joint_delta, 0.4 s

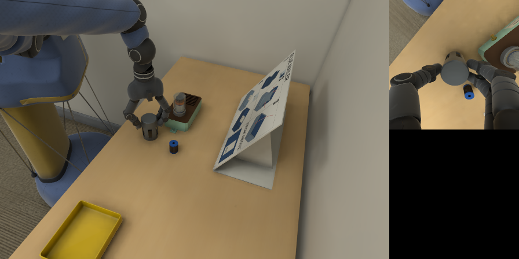R joints -16 119 19 139 -68 18 134, 474 -430 72, 0 0 -100, 96 30 0, 50, tips 0 -37 177, 15 36 178, -15 35 178. Torso joints 498. Base. Camera 524 -1115 686, 12 71 -69, 99 -12 5

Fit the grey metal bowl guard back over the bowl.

R509503503499497511500482t500516496i500487497m500487497 B500500500
